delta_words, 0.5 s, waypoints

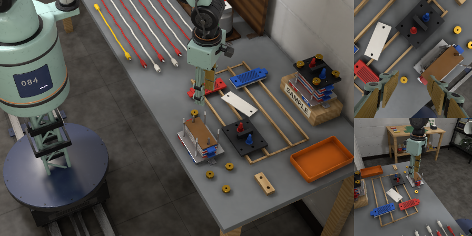R 85 1253 1210, 1 100 1, -45 1 -89, 68. Base. Camera 1428, -1 75 66, 100 1 0

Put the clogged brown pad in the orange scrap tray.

R left 12 down 13 near 86 tipnear 1 cw 31 B500500500
